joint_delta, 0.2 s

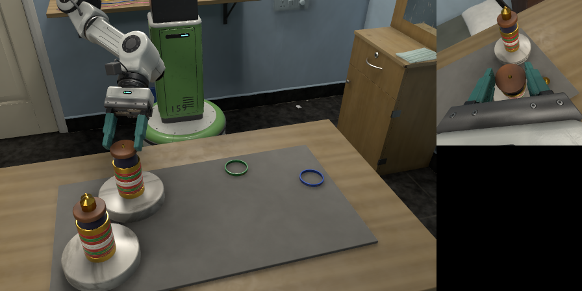R joints 106 58 -133 123 -15 -55 -102, 749 -214 170, 77 -26 -58, -32 -95 0, 56. Torso joints 538. Base. Camera 1478 -162 669, -79 17 -58, 21 98 -1

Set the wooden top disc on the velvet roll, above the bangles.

R502496496493494506502490 B500500500
